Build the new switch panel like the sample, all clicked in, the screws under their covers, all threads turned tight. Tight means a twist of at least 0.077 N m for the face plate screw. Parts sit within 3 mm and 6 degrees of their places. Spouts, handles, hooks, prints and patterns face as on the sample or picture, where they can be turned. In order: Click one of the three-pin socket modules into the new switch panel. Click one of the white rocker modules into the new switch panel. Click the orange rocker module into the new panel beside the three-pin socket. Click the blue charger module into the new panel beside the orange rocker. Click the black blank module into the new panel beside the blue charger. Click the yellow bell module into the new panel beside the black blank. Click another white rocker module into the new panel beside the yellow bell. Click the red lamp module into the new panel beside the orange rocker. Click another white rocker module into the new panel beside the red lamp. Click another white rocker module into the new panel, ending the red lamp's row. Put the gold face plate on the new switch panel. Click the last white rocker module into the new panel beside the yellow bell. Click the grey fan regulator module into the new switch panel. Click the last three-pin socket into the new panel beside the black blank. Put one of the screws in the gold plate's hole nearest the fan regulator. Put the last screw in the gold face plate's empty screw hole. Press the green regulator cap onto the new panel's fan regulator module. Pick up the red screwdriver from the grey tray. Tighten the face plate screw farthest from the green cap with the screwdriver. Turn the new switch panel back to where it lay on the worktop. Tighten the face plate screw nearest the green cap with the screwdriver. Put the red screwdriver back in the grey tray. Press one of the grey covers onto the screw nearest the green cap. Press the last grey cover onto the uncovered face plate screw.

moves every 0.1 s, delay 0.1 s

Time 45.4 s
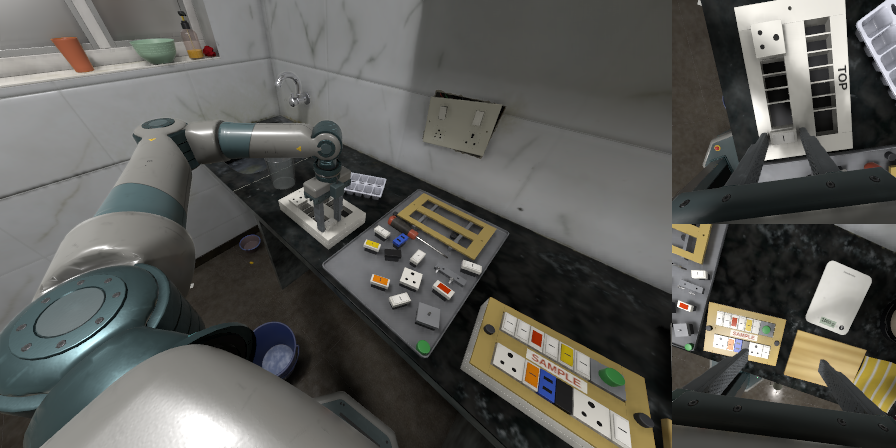C545 R632576259500600500584500445128e657539184 L494624374500600500572500569057e410556366

hold
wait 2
L499497499500501500500
L500485497500503500500
L504473493500508500500e505487503
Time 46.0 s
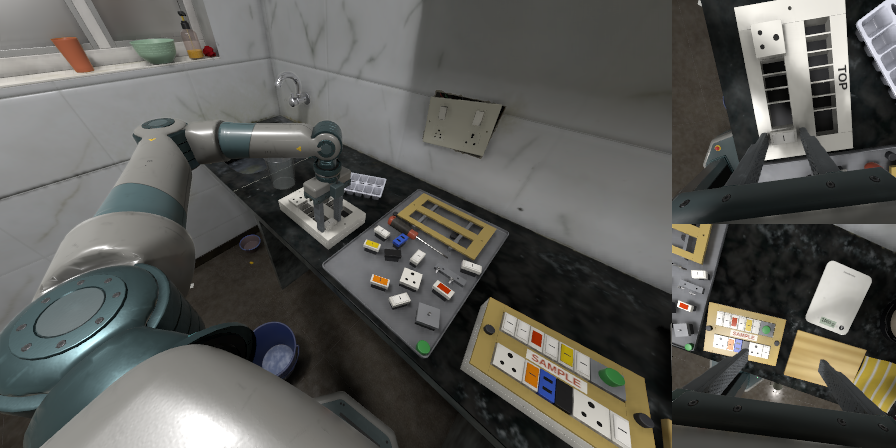C545 R632576259500600500584500445128e657539184 L494624374500600500572500569057e410556366

L514473478500517500500e516487506
L525481463500526500500e527490510
L533492450499532500500e536495513
L536496446500534500500
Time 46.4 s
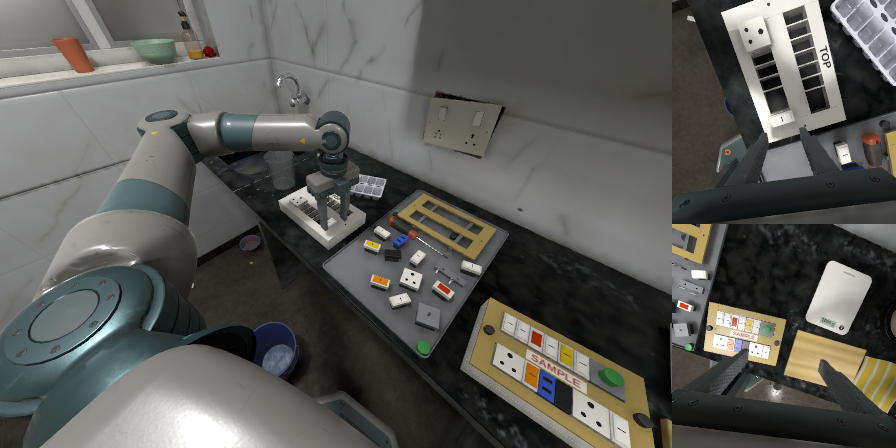C545 R632577259500600500584500445128e657539184 L500617367500600500585500553057e413553368

L537499445499535500500
L536499444500535500500
L536499444499535500500
L536500444499535500500
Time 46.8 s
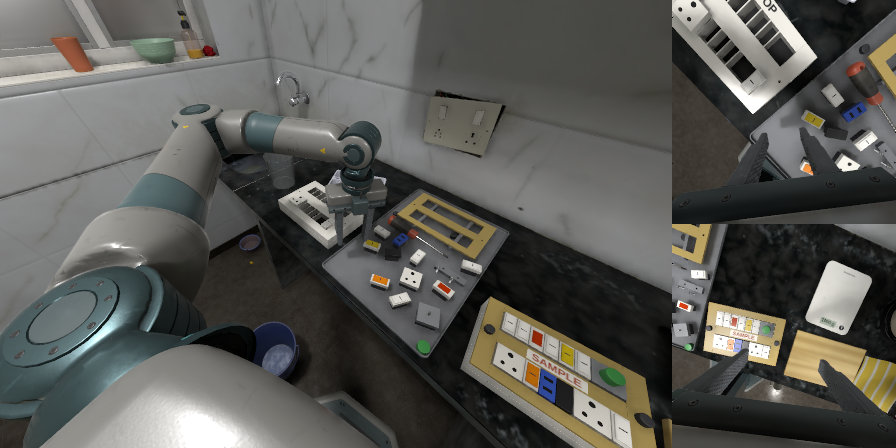C545 R632576259500600500584500445128e656539184 L510616351500600500598500520057e428551372

L536504445499535500500e562502507
L534510448499534500500
L527519459500528499500
L517525472500520499500
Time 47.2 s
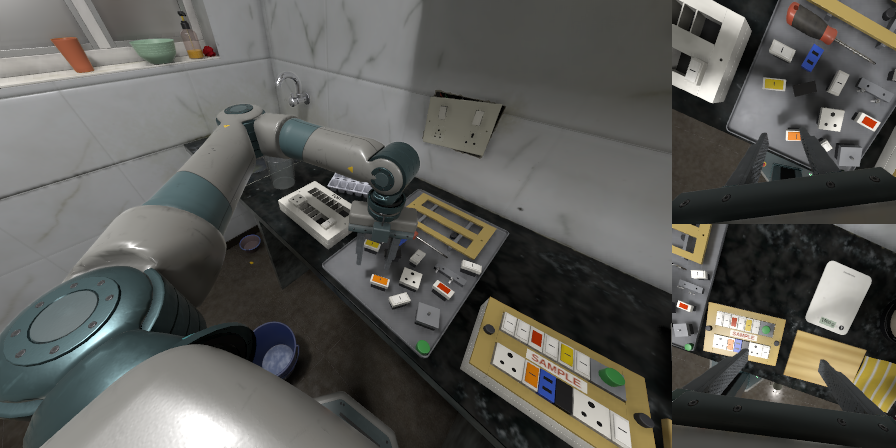C545 R632576259500600500584500445128e656539184 L524618331499600500597501475057e449552375

L508520485500511499500
L502511494
hold
hold
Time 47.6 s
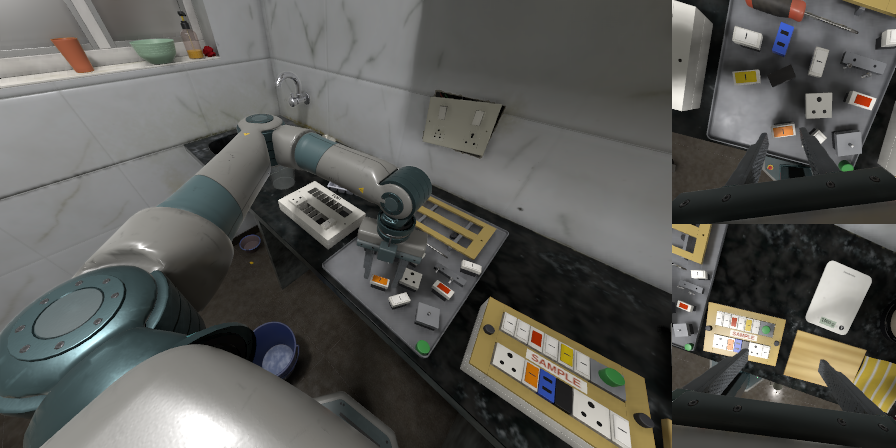C545 R632576259500600500584500445128e656539184 L527624326500600500593500462057e458557374

hold
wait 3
L498499501
hold
hold
